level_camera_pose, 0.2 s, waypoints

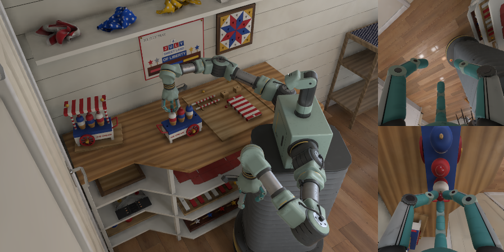R -147 1195 1419, 0 100 0, -3 0 -100, 12, tips 0 -14 145, 11 6 146, -14 6 145. L 175 1117 777, 0 100 0, -44 0 90, 60, tips 0 38 147, 33 -18 146, -33 -19 147. Base. Camera 1395, -3 68 73, 100 4 0
R463799605500600500497500400012t500500500i500500500m500500500 L544779444500600500456500590060t500500500i500500500m500500500 B500500500

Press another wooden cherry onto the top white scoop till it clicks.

R463801605500600500497500400000t499513494i491492494m512490492 Lt500500499m500501500
